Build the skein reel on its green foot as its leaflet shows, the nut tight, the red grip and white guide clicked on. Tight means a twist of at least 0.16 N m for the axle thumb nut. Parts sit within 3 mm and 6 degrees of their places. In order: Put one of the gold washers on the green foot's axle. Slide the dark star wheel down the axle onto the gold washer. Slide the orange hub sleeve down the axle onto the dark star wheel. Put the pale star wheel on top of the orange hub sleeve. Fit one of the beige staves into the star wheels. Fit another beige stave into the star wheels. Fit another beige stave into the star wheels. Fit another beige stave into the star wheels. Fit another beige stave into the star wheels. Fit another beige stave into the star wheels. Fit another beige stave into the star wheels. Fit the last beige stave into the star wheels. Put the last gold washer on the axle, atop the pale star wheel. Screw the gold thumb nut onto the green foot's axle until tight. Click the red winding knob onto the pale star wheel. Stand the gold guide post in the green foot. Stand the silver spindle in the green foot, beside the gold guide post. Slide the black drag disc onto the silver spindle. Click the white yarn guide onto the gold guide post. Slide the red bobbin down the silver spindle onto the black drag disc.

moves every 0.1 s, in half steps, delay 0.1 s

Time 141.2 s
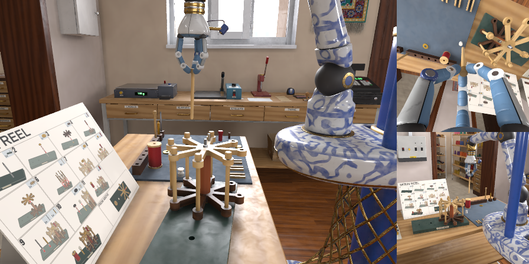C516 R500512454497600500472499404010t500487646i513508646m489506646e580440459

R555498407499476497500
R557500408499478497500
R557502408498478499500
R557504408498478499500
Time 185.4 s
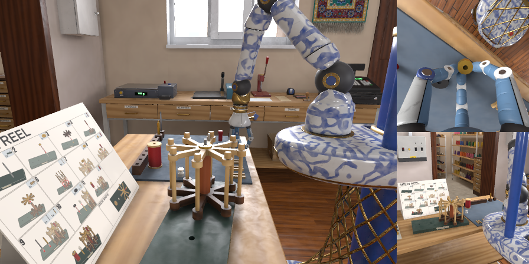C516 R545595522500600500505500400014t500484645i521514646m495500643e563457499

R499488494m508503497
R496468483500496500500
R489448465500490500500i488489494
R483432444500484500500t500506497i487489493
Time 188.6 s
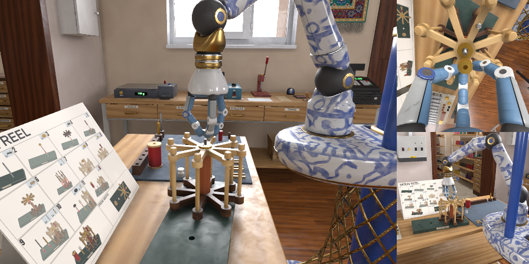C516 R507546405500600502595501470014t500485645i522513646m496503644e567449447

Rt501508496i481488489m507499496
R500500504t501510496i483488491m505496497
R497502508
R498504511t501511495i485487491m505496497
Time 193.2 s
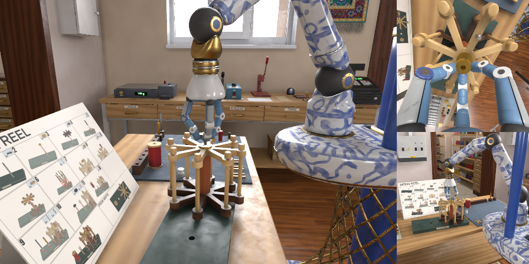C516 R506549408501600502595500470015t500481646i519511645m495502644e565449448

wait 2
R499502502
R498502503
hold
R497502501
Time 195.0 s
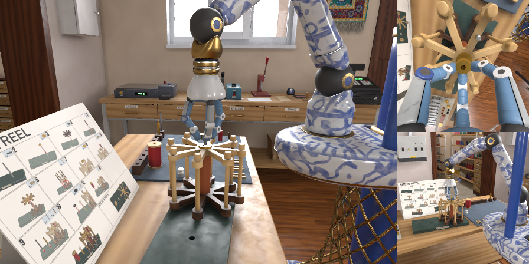C516 R507549409501600502595500470015t500481646i520510645m495502644e565449449

hold
hold
R498504499
R498508499500498500500
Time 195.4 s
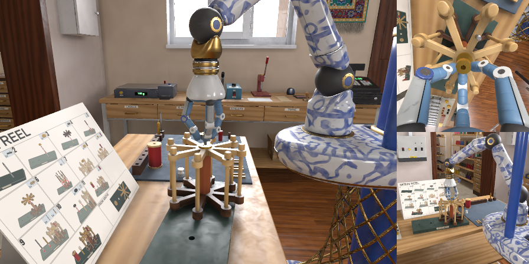C516 R507549408501600502595499470015t500481646i520510645m495502644e565449448

R498512499
R500500500500500500500
hold
hold
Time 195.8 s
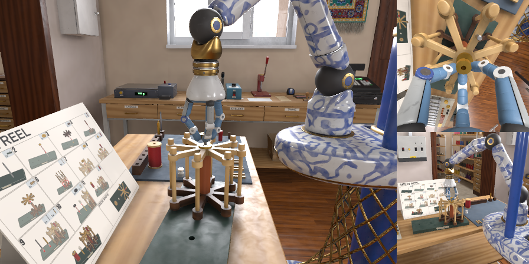C516 R506549408501600502596500471014t500482645i520511645m495502644e565449448

hold
hold
hold
R499502502t500514493i488486492m504498498
R497502505
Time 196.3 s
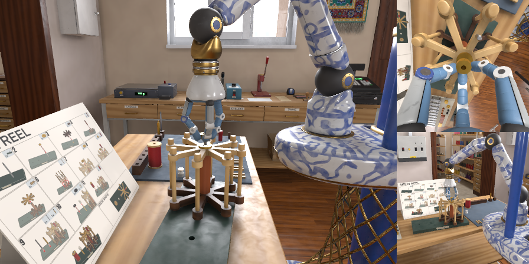C516 R506549408501600502596500471015t500482645i520511645m495502644e565449448

R496502502
R496502500
R498502496
R500502493
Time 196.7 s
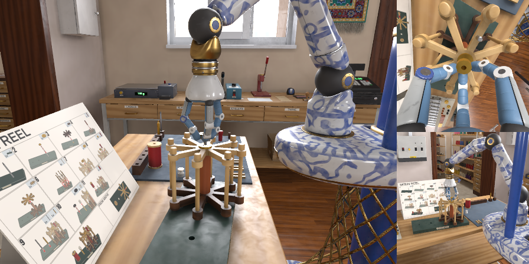C516 R506549409501600502596500471014t500482645i521511645m496503644e565450448

R503502495
R505502496
R507502500
R506502501
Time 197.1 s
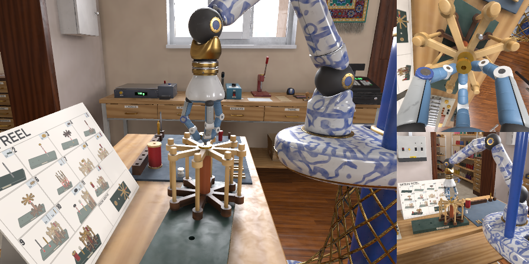C516 R506550408501600502596500471014t500482645i521510645m496502644e565450448

R504502505
R500500507
R496498507
R494500506
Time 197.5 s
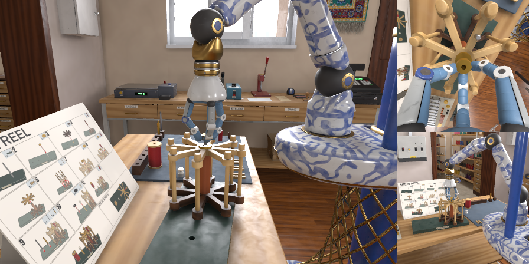C516 R507550408501600502596500471014t500482645i521510645m496503644e566449449

R494500501
R497498498
hold
hold
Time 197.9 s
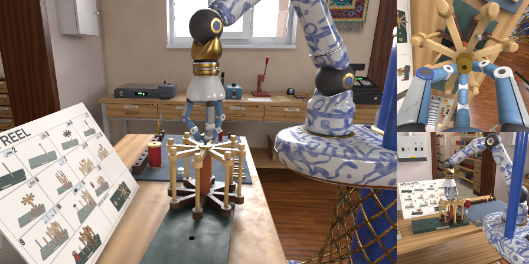C516 R507550408501600502596499471014t500483645i521512645m496503644e565450448

R497500501
R497502501
R497506501
R497508501
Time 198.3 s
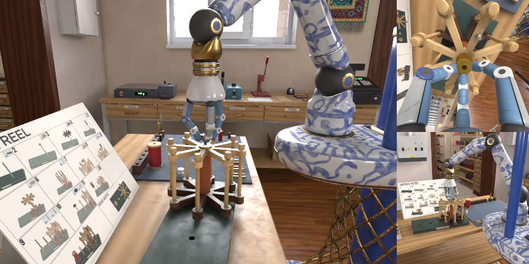C516 R507550408501600502596499470014t500483645i521512645m496503644e565450448

R497510501
R497510501t501513494i487485492m503496498
R497508501
R496504502
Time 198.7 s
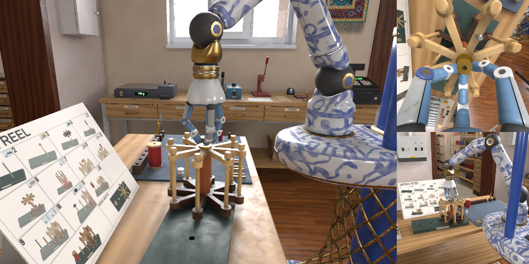C516 R507552408501600502596499471014t500484645i521512645m496503645e564450448

R499500502
hold
R497500501
hold
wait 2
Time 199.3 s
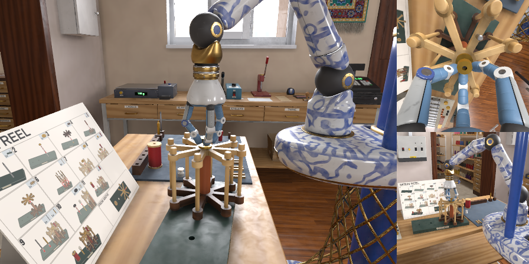C516 R507552408501600502596499471014t500484645i521512645m495503645e564450448

R493500503498544499500
R490500505498590499500
R490500508500608500500
R492500509500612500500
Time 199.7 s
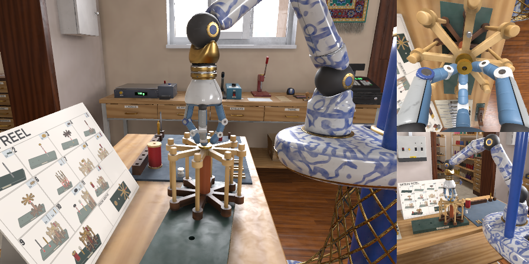C516 R505552408502600500575499434015t500483645i521512645m495503645e564450447

R495500511500612500500
R499500513500610500500t501512494i486486491m504496497
R503500511500610500500
R507500511500612500500
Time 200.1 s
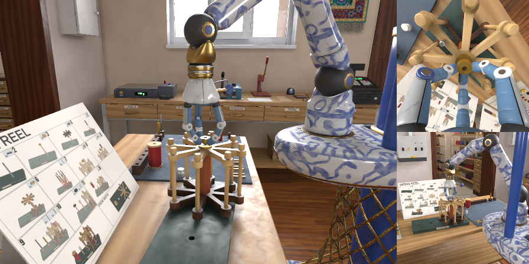C516 R504552410501600499513499401015t500483645i520512645m495504645e566450444

R508500510500612500500e519496481
R512500507498612499500e520496479
R513500506498610499500
R515500502500610500500
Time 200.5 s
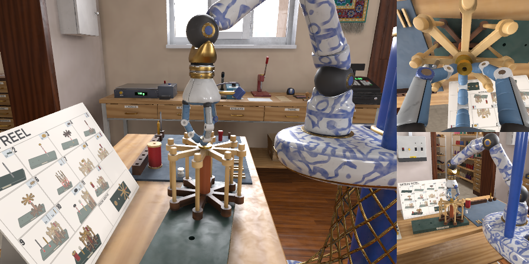C516 R504552413500600498428499431015t500483645i519513645m494504645e569449441

R515500498500610500500
R517500496498612499500
R516500493498612499500i489483492m507497496
R514500490500610500500
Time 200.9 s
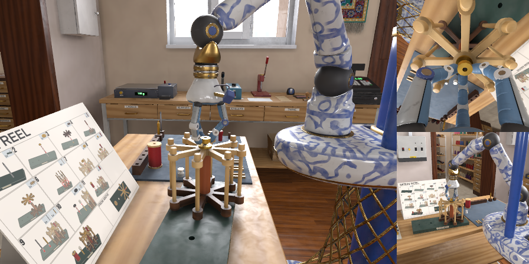C516 R506552414499600499400499496015t500484645i518514645m493504646e573449438

R513500487500610500500
R511500486498610499500e519506469
R509500482498610499500
R507500481500612500500
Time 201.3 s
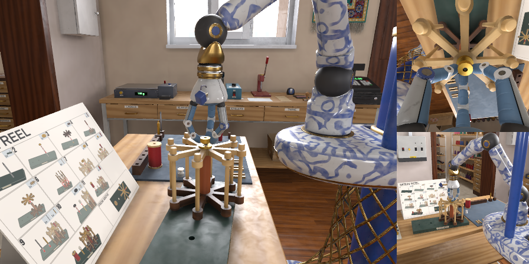C516 R509552414500600500437499578015t500484645i518515645m494505645e576449433

R504500482499610502500t500512494i490481492
R503500480497608501500
R498500480498610499500
R496500481500610500500
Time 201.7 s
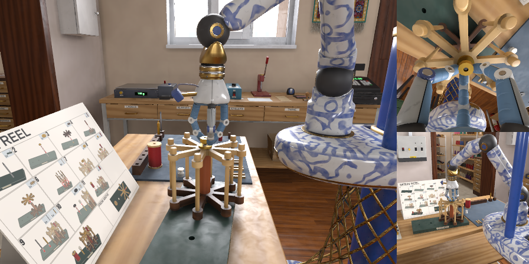C516 R510552411500600501514499599015t500486644i519515645m494506645e579451427

R493500484499610502500
R492500486497610501500e511524460
R491500488497610501500
R490500489499602502500
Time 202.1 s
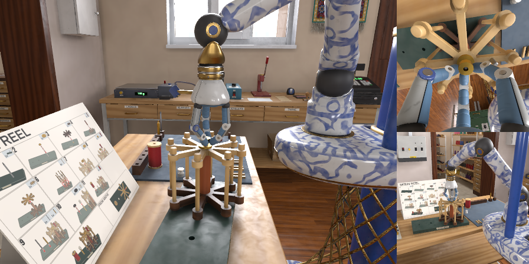C516 R509552409501600500582499557015t500486644i520515645m495505645e581455419

R493500493500564500500
R493500496500524500500
Rt500510494
R497500498
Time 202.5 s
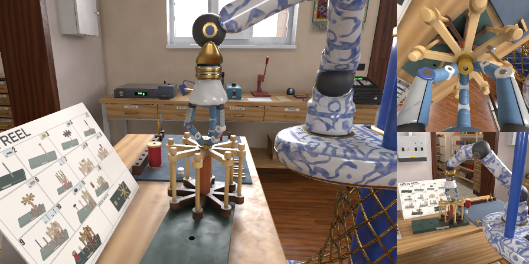C516 R508552409501600501598499521015t500486644i522513646m496505645e582459414

R500500500500500500500
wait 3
R500500500500500500500
Ri485485491
Rt501510495m504496498
hold
Rt501510495i485488492
R497500501t500505498i493493497m502498499
R494500499499500502500t500500499i500499500m500500499
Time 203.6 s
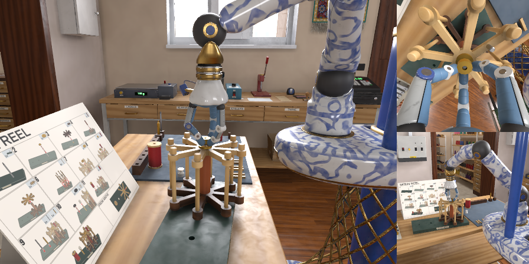C516 R508552409501600501598499521015t500484645i521512645m496504645e582459414

Rt500499500i501500500m499501499
Rt500498500i502499500m498500499
R497500505500470500500t500497501i502499500m498500500
R496500514500424500500t500496500i503499499m497501500
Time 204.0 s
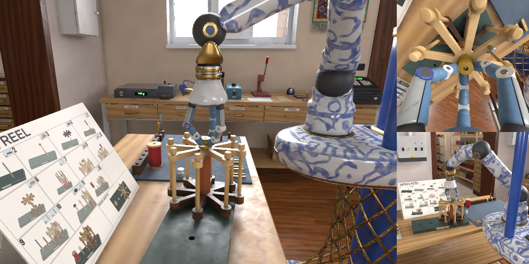C516 R508552409501600501598499520018t500483644i523515646m495506645e582459414

R497498517500396500500t500498500i503499499m497501500
R496498510500388500500m499502499
R498500503500388500500i499500500m503501498
R498500503500388500500i497499500m505502498
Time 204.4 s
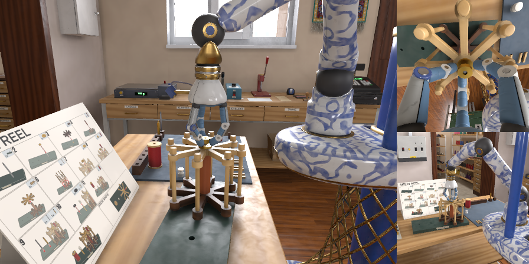C516 R507552410501600501563499578027t500480645i526514645m487506646e579455421

R500498504500388500500i496499500m507502498
R498498503500388500500i496498500m508502498
R496498502500388500500i496498500m509502497
R496500500502388501500i497498500m511501496e492492521
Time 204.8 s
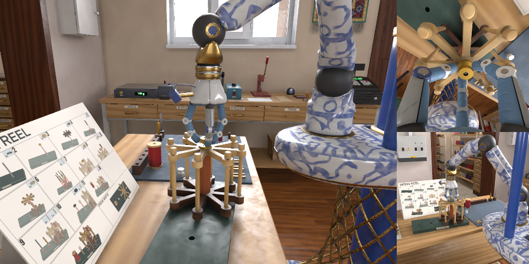C516 R508552411501600501483500599026t500480645i523513645m485507646e577452428

R496500500499386502500i497498500m512501496
R497500498500388500500m514500495
R495500497500390500500m515500495
R496500495500388500500m516499494
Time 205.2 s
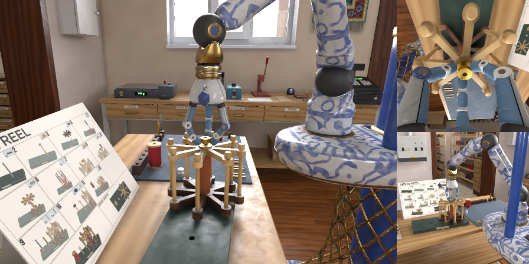C516 R508552412500600500421500562025t500480645i521511646m485508647e575450433

R499500494500386500500m517497493
R501500494500388500500m516495493
R504500493500388500500m515493493e493498515
R506500494500386500500m515492492
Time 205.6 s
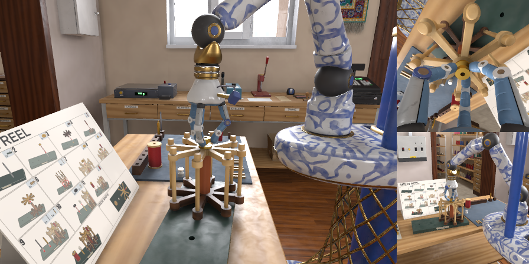C516 R506552412499600500404499473023t500479645i519511645m490514646e572449438

R506500494501388498500
R505500496501388498500m514491491
R507500497501388498500t500502499m513488491
R507500497500388500500m511487492
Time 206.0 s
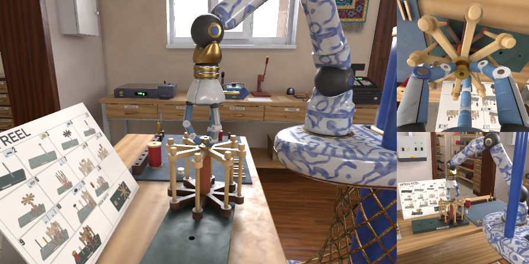C516 R506552411499600500457499410023t500478645i519511645m493514645e570449442

R506500499500388500500t500503499m511487492
R506500501501386498500t500504499m512489492
R505500503501388498500t500505498m511488491
R502500504500390500500t500506498e493500512
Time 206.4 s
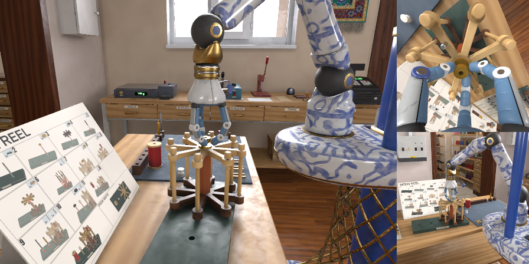C516 R507552410500600499539500408023t500477646i519511645m493511645e567449446

R502500504500388500500m510488492
R502500504502386501500t500506498m510487492
R500500504502388501500m508487493
R498500503500388500500t500507497
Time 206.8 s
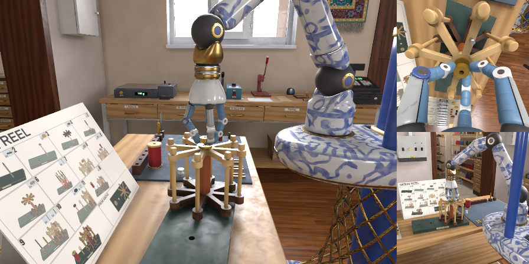C516 R507552410500600500595500468021t500478645i519511645m496511644e566449450

R497500505500402500500m507487493
R495498504500422500500t500507497m506486493
R496500502500434500500e482508524
R494502501500442500500i501500500m506485494e468516548
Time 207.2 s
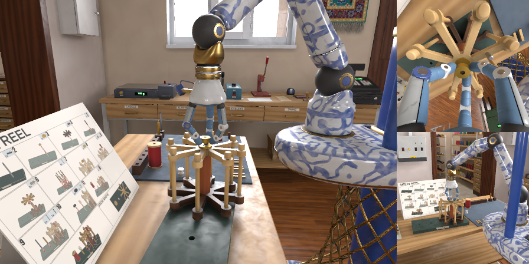C516 R508552411501600500592499539021t500479645i519511646m495511644e563449454

R494500501500464500500m505485494
Rm505484494
Rm506483493
Ri499500500m506482493
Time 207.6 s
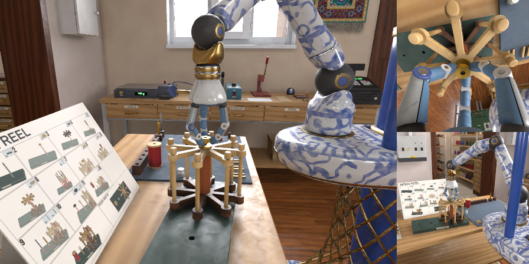C516 R508552411501600501577499563022t500479645i520511646m493511645e559451460

Rt500507498
Rm506481492
Rt500507497
Rt500504499i501501501m502483494
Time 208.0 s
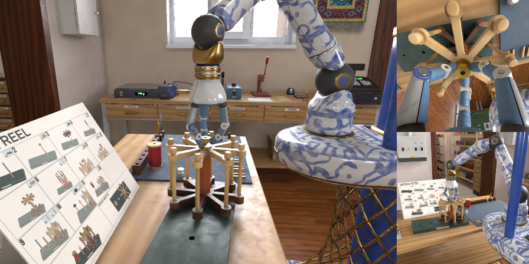C516 R508552411501600500577499563021t500479645i519511646m491510645e559451460

Rt500499501i498499501m499494499e493504507
Rt500498501m499498500
Rt500501500i496497498m506503499
Rt500506498i491494495m512496495
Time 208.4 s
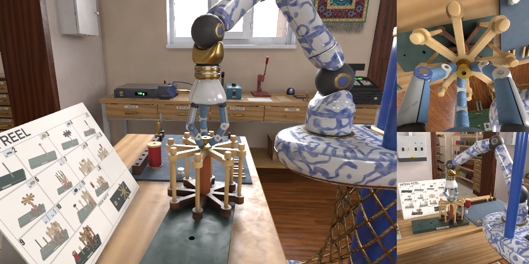C516 R507552411501600500577499563023t500479646i520512647m486505646e558452461

Rt500511495i485491491m517492490
Ri485491492m517492491
hold
Rm517493491
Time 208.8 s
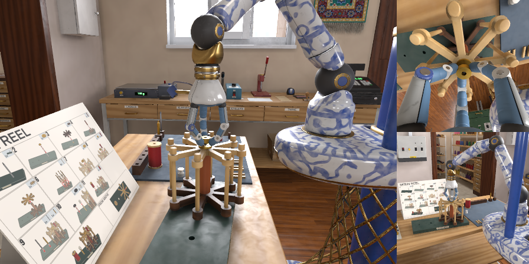C516 R507552411501600500577499563019t500482645i518511646m487505646e558452461

R497500501500530500500e498502503
R497500501500576500500
R499498502500604500500
R499498502500612500500
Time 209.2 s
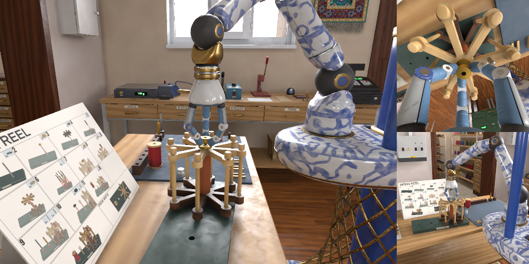C516 R507552411501600500591499541019t500482645i519511646m487505646e559452461

R499500502500614500500
R501500503500614500500
R502498504500616500500
R502498504501614498500i485494493m517495491
